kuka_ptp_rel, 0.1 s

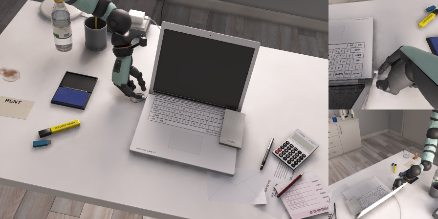R joints -4 -9 71 47 -48 115, 285 -148 747, 60 -11 -79, -64 -66 -39, 5, tips 15 32 124, 22 61 126, 5 44 74, -11 40 66, -27 38 59. Torso joints 454. Base. Camera 76 -983 1628, 23 63 -74, 97 -22 11

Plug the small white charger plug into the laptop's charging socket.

PTP_REL {A1 0.12, A2 0.11, A3 0.01, A4 0.03, A5 -0.04, A6 -0.18}
GRIP(5.9)
